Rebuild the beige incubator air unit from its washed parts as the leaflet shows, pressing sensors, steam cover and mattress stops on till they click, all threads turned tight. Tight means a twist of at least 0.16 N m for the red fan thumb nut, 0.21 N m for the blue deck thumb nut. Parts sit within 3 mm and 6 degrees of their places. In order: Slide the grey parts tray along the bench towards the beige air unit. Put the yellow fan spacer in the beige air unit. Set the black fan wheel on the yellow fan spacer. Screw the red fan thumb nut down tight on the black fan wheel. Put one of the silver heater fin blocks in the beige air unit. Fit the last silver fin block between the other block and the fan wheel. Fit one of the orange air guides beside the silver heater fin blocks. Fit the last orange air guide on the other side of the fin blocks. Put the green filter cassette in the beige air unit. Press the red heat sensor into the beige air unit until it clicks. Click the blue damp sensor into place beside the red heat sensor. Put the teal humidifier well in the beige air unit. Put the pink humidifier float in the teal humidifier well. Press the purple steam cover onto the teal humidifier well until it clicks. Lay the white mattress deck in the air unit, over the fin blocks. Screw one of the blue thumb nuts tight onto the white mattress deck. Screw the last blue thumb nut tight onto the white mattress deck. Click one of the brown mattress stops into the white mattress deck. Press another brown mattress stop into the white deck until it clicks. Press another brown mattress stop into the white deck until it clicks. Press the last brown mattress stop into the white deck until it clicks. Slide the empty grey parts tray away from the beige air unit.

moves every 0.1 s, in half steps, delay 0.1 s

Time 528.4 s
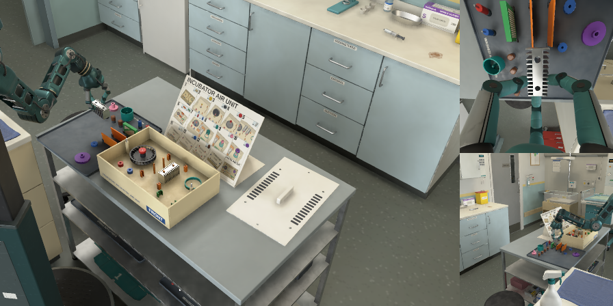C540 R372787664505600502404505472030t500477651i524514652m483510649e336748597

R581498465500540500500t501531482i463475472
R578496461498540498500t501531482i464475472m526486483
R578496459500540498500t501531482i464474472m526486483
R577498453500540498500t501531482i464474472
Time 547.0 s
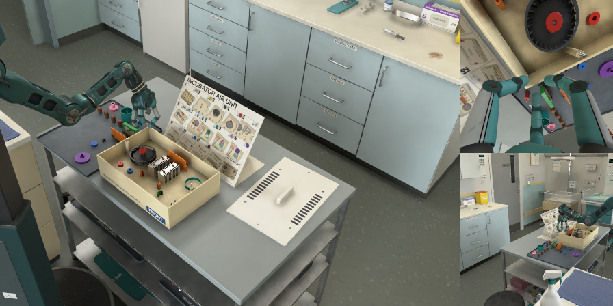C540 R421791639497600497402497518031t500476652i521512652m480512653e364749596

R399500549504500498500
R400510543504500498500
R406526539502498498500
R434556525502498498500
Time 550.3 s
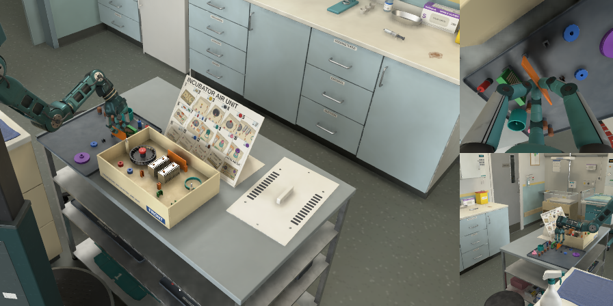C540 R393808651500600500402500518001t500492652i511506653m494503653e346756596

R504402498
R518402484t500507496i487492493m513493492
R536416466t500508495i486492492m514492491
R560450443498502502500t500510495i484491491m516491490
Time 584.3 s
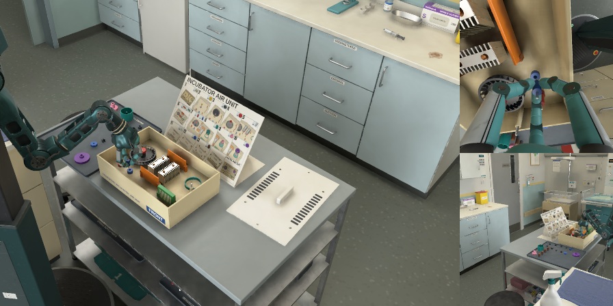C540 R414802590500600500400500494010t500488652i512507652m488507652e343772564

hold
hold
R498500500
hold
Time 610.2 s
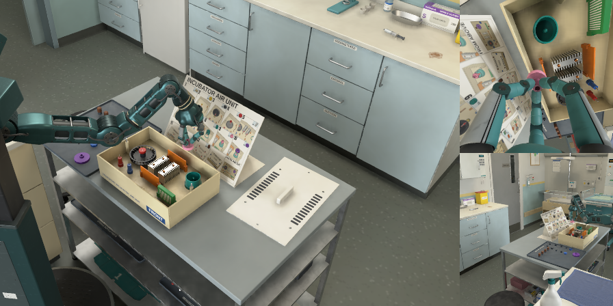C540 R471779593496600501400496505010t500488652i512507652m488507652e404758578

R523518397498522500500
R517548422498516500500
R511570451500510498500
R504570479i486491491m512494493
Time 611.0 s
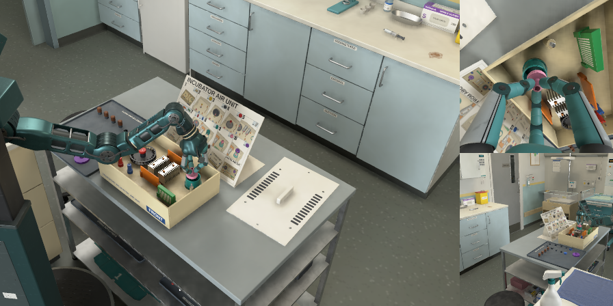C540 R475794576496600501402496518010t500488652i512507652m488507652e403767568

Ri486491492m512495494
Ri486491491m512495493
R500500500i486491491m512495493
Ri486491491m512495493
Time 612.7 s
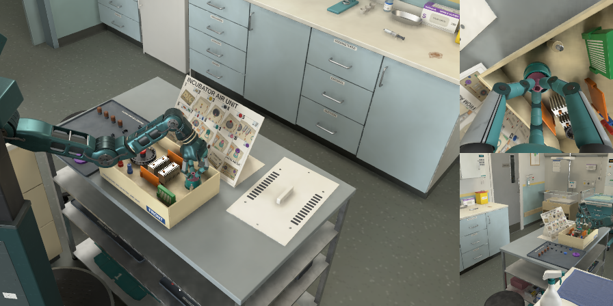C540 R476801576500600500402500518010t500489652i512507652m488507652e401771569

Ri486490492m512495494
Rt501509496i486490492m512495494
Rt501509495i486490491m512495494
Rt501507497i490493494m509496496
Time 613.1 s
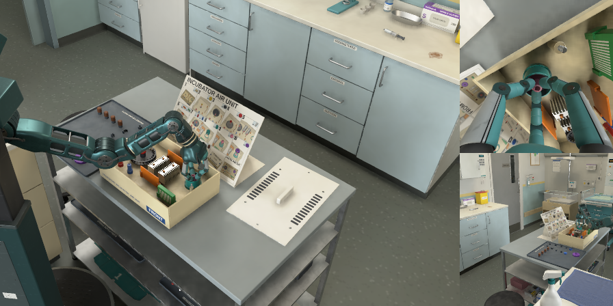C540 R476803576499600500402499518010t500488652i512507652m488507652e400773569

R500498500t500502499i496497498m503499499
Rt500499500i501500500m499500500
Rt500499500i501501500
Rt500498500i501501500m499501500
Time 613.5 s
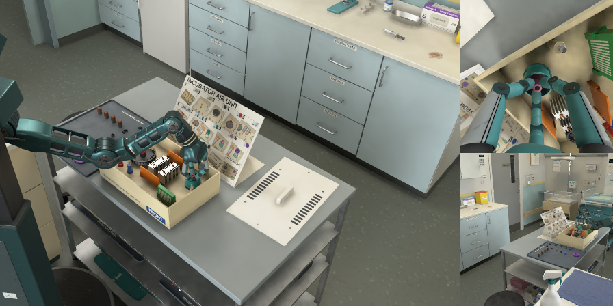C540 R476802576499600500402500518013t500487652i514508653m487508652e400773569

R500498500t500498500i502501500m498501500
R500496500t500497499m497502499
R498488500m498501500
R498480500t500497500m499500500
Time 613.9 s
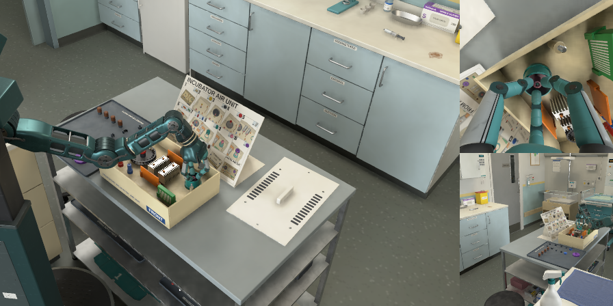C540 R476801576500600500402500518018t500484652i516509653m484509651e400772569

R500482500
Rt500498501
Rm500500501
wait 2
R498494500e500494500
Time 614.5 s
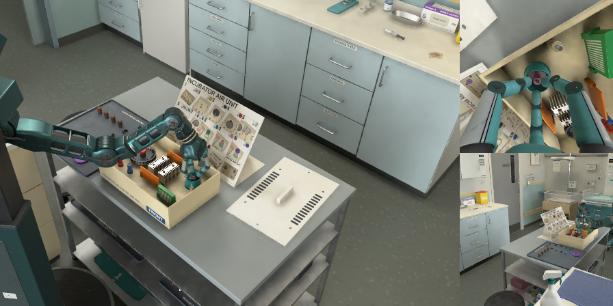C540 R476799576500600500402500518020t500482652i516509653m484509653e401771569

R498482500e500484500
R500470500e500470500
R500458500e500460500
R500448500e502452500
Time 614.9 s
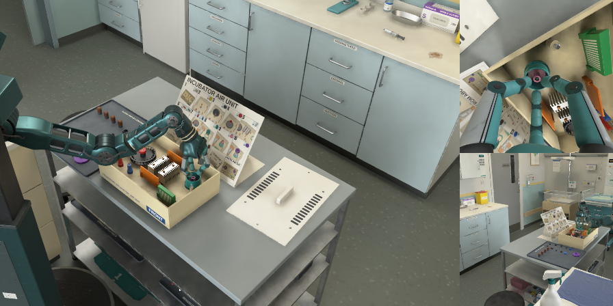C540 R476796576499600500402500518020t500482652i516509653m484509653e401768569

R500446500e502450500
R500448500e502452500
R500456500e500456500
R498458500e500458500
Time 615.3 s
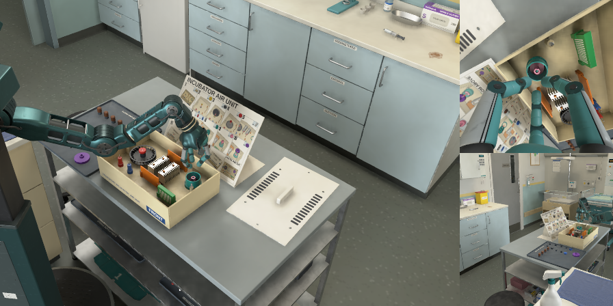C540 R476785576500600500402500518020t500482652i516509653m484509653e401758569

R498458500e500458500
R500458500e500458500
R500458500e500458500
R500456498e500456500
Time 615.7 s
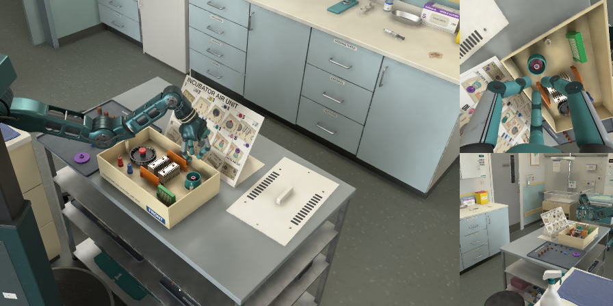C540 R476776576500600500402500518020t500482652i516509653m484509653e401747569

R500456498e500456500
R500458500e500456500
R498458500e500458500
R498458500e500458500
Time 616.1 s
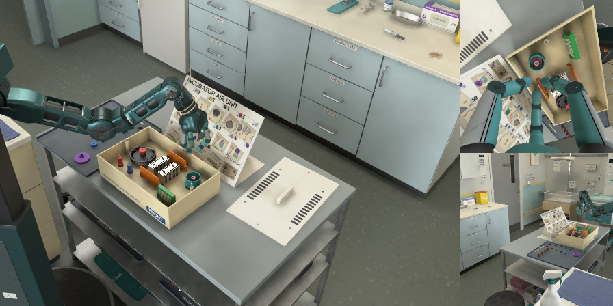C540 R476767576499600500402500518020t500482652i516509653m484509653e401738569

R500456500e500456500
R500456500e500456500
R500462500e498458500
R500474500e496468500
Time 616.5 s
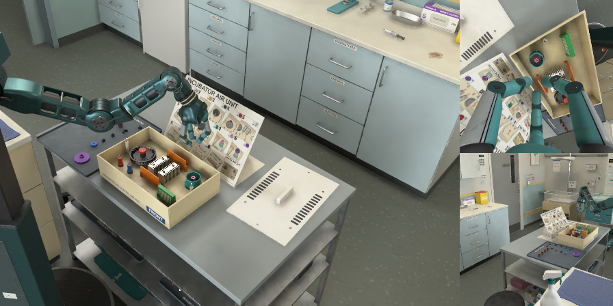C540 R476759576500600500402500518020t500482652i516509653m484509653e401731569

R500488500
hold
hold
hold
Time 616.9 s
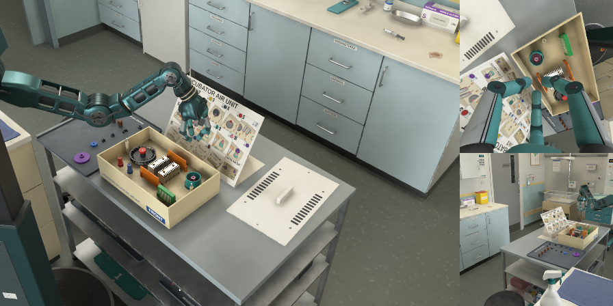C540 R476756576499600500402500518020t500482652i516509653m484509653e401727569

hold
R487496511500498500500t500499500i501501500m499501500
R473498527500494500500t500493500i506503500m494504500
R453512547500490500500t500493500i506504500
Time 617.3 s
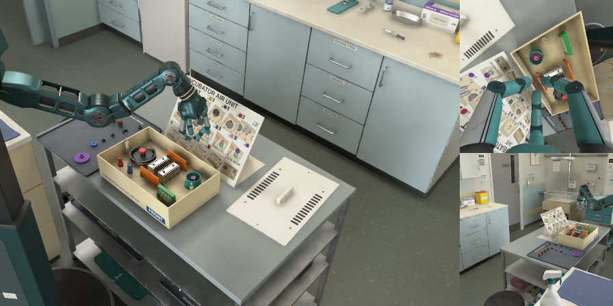C540 R475755577500600500401500517021t500481652i516509653m484509653e401728569

R438528561500488500500
R427538570500488500500
R424538575500486500500
R422540573500486502500
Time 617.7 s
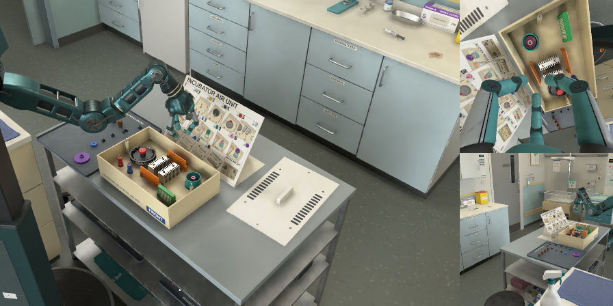C540 R460762592500600500400500507034t500474652i522513653m478513653e390741576

R419540569500486502500
R417542564500484502500
R414542560500484502500
R412544556500484502500
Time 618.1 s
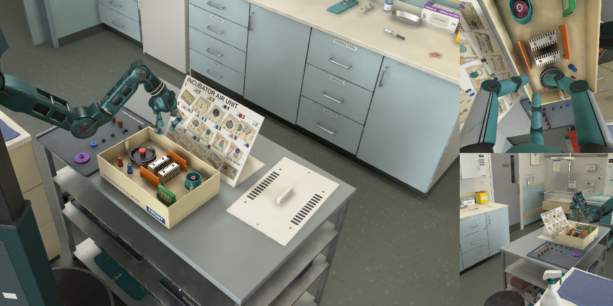C540 R443770605500600500400500496034t500474652i522513653m478513653e378752581

R409544554500484500500
R407544549500484500500
R404544545500484500500
R404544539500484502500
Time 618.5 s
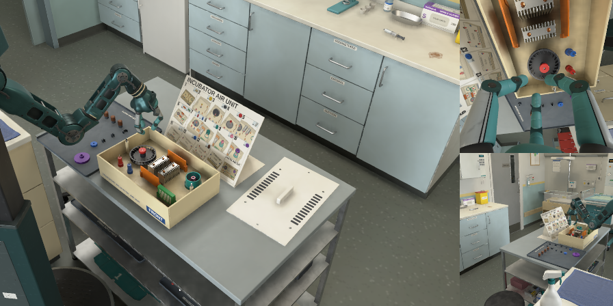C540 R427778615500600499401500486034t500474652i522513653m478513653e367759583

R403546533500484502500
R402546527502484502500
R400548523502484502500
R399548517500482502500
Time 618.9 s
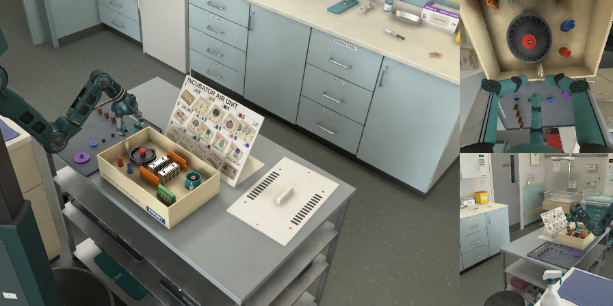C540 R407788621500600500403500475034t500474652i522513653m478513653e352767580

R399550511500482500500
R398550505500482500500
R399550499500482502500
R401552493500482502500
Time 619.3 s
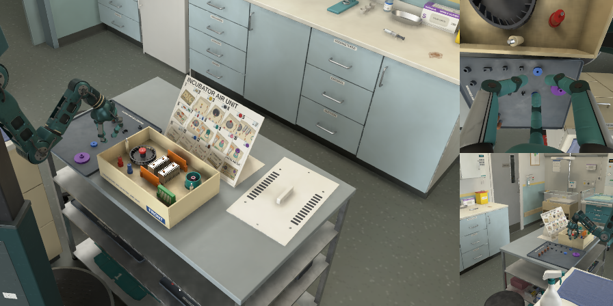C540 R386798623500600500407500463034t500474652i522513653m478513653e338773572

R402552489500482500500
R406550486500482500500
R416546485502484502500
R442544488502488502500
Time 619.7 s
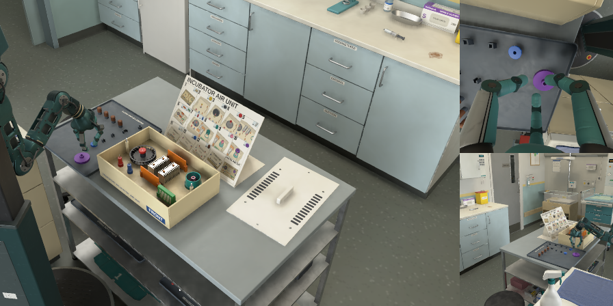C540 R366808621501600500413500451034t500474652i522513653m478513653e327775558

R467538494500494502500
R488524499
hold
hold
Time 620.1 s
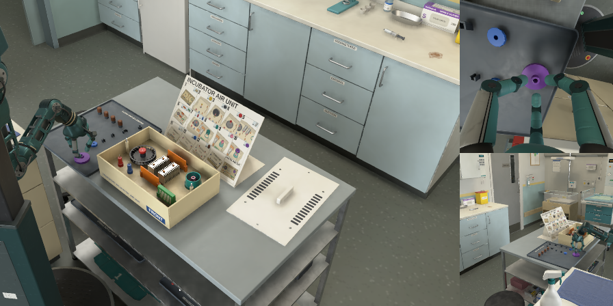C540 R360815620500600500415500448034t500474652i522513653m478513653e324775551

hold
hold
hold
hold
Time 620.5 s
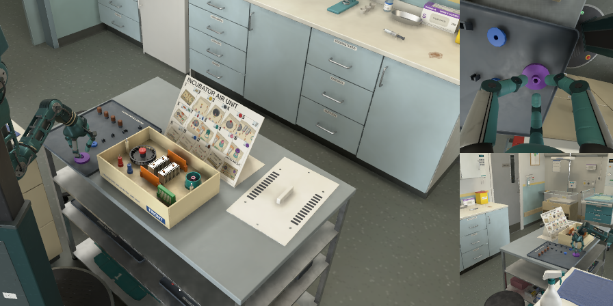C540 R360815620500600500415500448034t500474652i522513653m478513653e324775551

R500516500500498500500t500505500i495497500m505497500
R500530502
R500530500t500505500i495497500m505497500
R502518500t500505500i495497500m505497500
Rt500505500i495497500m505497500
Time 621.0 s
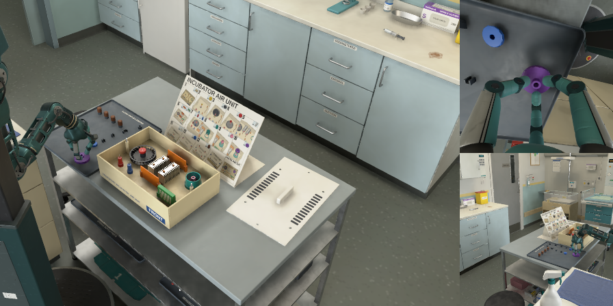C540 R360819620500600500415500447025t500479652i518510653m482510653e323775550

R500502500t500505500i495497500m505497500
Rt500505500i495497500m505497500
Rt500501500i495497500m506497500
Rt500503499i496498498m504498498
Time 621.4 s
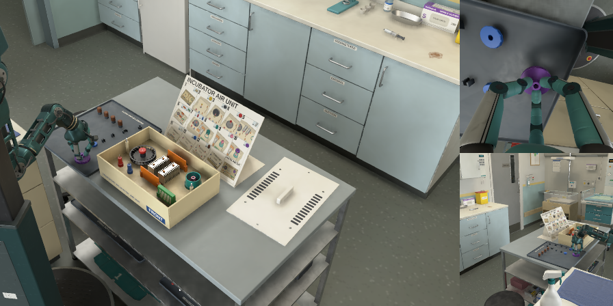C540 R360820620500600500415500447015t500484653i513508653m487508653e323775550

R500500500t500508496i490494494m510494494
R500480500t500513493i485491490m515491490
R500454500t500515492i483490489m517490489
R500422502t500514493i484491490
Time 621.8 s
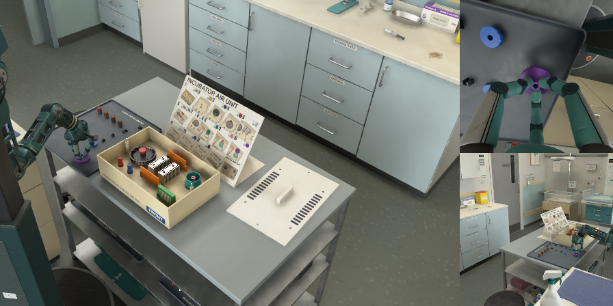C540 R360817620500600500415500447012t500484653i512507652m488507653e324775551

R500402500
R504390502
R514390502500504500500
R543406509500512500500
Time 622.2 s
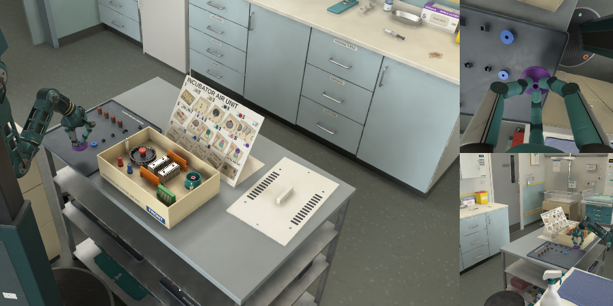C540 R360800620500600501415500447011t500485652i511507652m489507652e326775557

R576430514498518500500
R602464515498524500500
R614490513498528500500
R617504507500528500500
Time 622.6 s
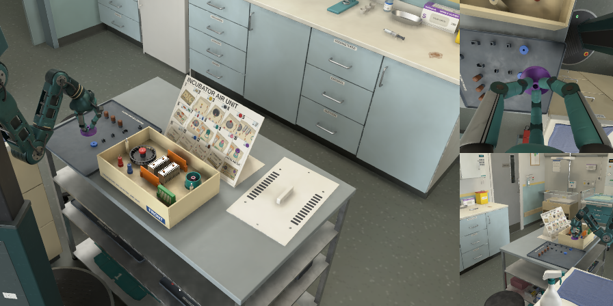C540 R377785623500600500409500460011t500485652i511507652m489507652e338772575

R617506501500528498500
R616506491500528498500
R617506485500526498500i485490490m515490490
R616506477502526498500i485490490m515490490
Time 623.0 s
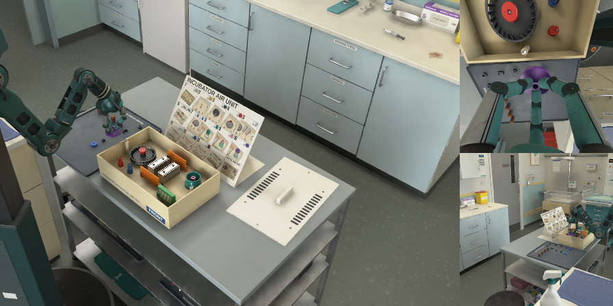C540 R397786622499600500403499476011t500485652i511507652m489507652e347769579

R614506471502526498500i485490490m515490490
R611506464500526498500i485490491m515490490
R608506456500524498500i486490491m515490490
R607506450500524498500i486490491m515490490
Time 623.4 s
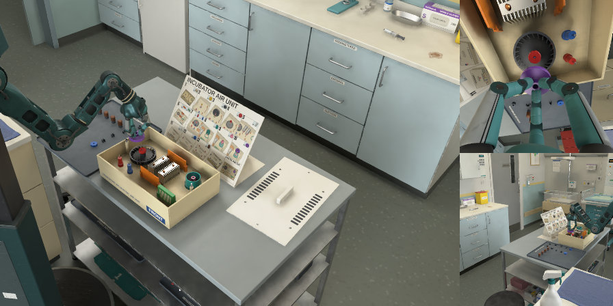C540 R424787616499600500400499496011t500485652i511507652m489507652e362762581

R602506444500522498500i486490490m515490490
R600506439500522498500i486490491m515490491
R597506435500522498500i486490491m515489491
R595504429500522498500i486490491m514489490
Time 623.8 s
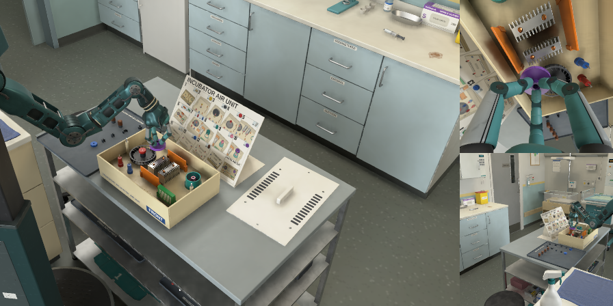C540 R442788605499600500401499510011t500485652i511507652m489506652e372758579

R590504426500522498500i486489491m515489490
R586504422500522498500i486489491m515489490
R584506420500522498500i486489491m514489490
R576510423500518498500i486489491m514489490
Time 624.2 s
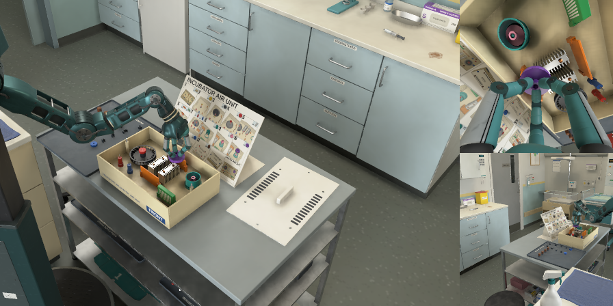C540 R463789588499600500404499528011t500485652i511507652m489507652e387746573

R567518432500516498500i486489491m514489490
R543528455500512498500i486489491m514489491
R522536479i486489491m514489491
R506526495i486489491m514489491
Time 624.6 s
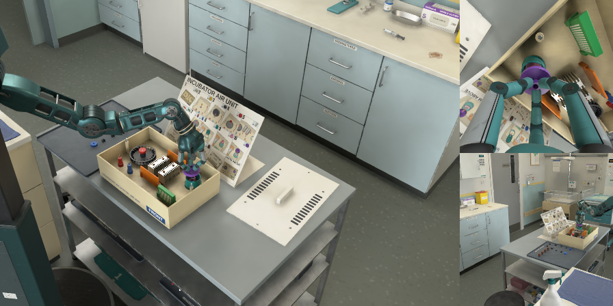C540 R474793577499600501407499537011t500485652i511507652m489507652e394739569

R500510500t500514493i486489491m514489491
Ri487489491m514489491
Ri487489491m514489491
Ri487489491m514488491
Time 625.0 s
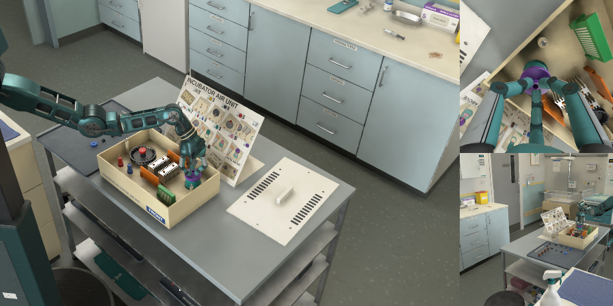C540 R475796576500600500407500537011t500485652i511507652m489507652e394739569

Ri487489491m514488491
Ri487489491m514488491
Ri487489491m514488491
Ri487488491m514488490
Ri487488491m514488490
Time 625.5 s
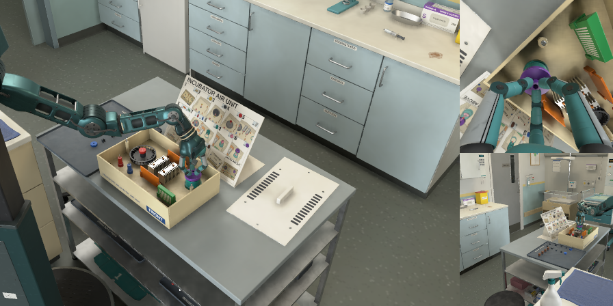C540 R475796576500600500407500537011t500485652i511507652m489507652e394739569

Ri487488491m514488490
R500502502i487488492m514488491
R500504504500500498500i487488492m513488491
R500508504i487488491m513488491
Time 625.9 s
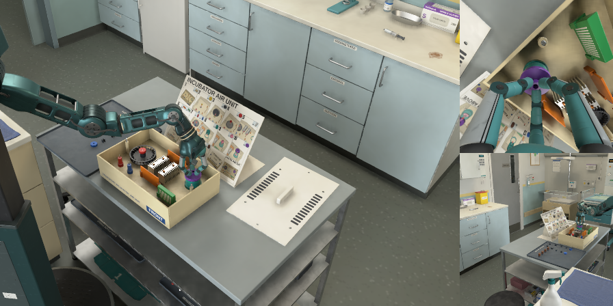C540 R475797576500600500407500537011t500485652i511507652m489507652e394739569

R498512502i487488491m513488491
R498514500i487488491m513488491
R500512500i487488491m513488491
Ri488488492m513488491
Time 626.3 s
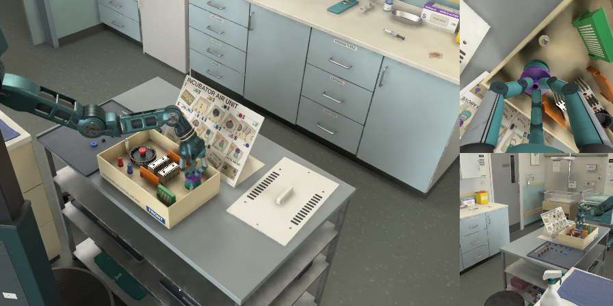C540 R475798576501600500407501537011t500485652i511506652m488507653e394739569

R500508500i489489492m514487490
Ri489489492m514487490
Ri489489492m514487490
R498504498t500515492i489489493m514487490
R498498498i489489493m514487490
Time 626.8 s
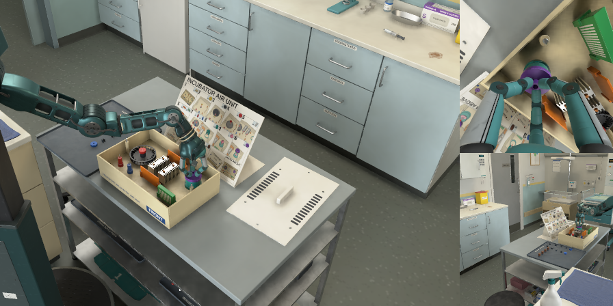C540 R475799577501600500407501537011t500485652i511506651m488507653e394739570

R498488498i489489493m513487490
R500482500i489489493m513487490
R500482500i488488493m513487491
R500488500i488488493m513487491
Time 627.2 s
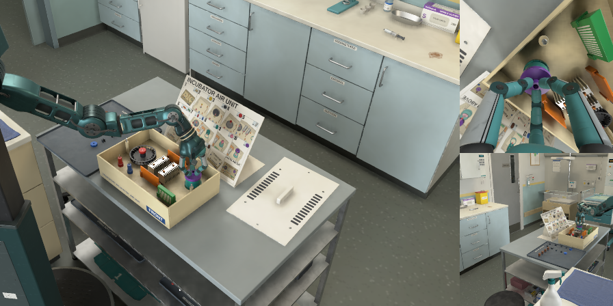C540 R475797576501600500407501537011t500485652i512507652m489507652e393740569

Ri488488492m513488491
R500498500i488488492m513487491
Ri488488492m513487491
Ri488488492m513487491
Ri488488492m513487491
Ri488488492m513487491
Ri488488491m513487491
Ri488488491m513487491
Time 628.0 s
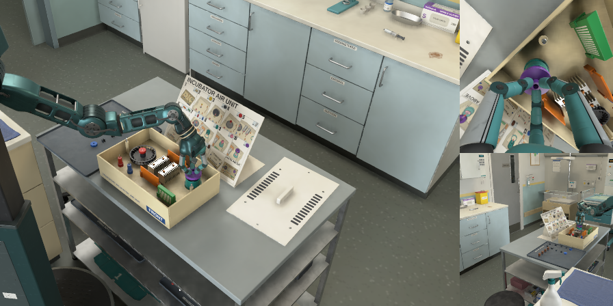C540 R475795576501600500407501537011t500485652i512507653m489507652e394739569

Ri488488491m513487491
Ri488488492m513487491
R500506500498500500500i488488492m513487491
R498512498i488488492m512487491
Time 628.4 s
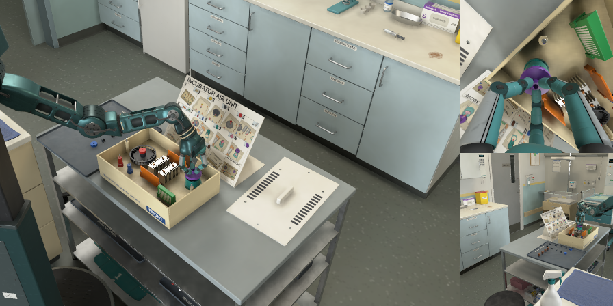C540 R475795576501600500407501537011t500485652i512507652m489507652e394739569

R498514500498500502500i488488492m512487491
R500512500i488488492m512487491
R500512500i488488492m512487491
R500512500i488488492m512487491
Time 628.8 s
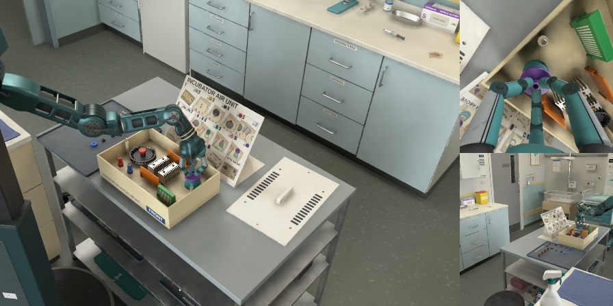C540 R475798576500600499407500537011t500485652i512507652m489507652e394738570

Ri488488492m512487491
Ri488488492m512487491
Ri488488492m512487491
Ri489488492m512487491
Rt500520489i483484488m517484487
R500502500t500532477i468477470m533476469
R500504500t500542463i457472448m543472447
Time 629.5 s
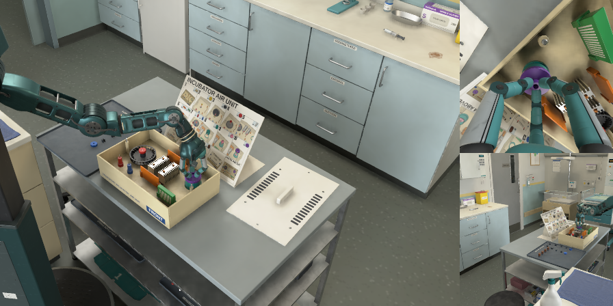C540 R475800576500600499407500537011t500485652i511507652m489507652e394738570

R500512500t500543462i457472447m543472446
R500520500i457472449m543472448
R498530500t500542464i458472449m543472448
R498538500t500542465i458472450m542472449
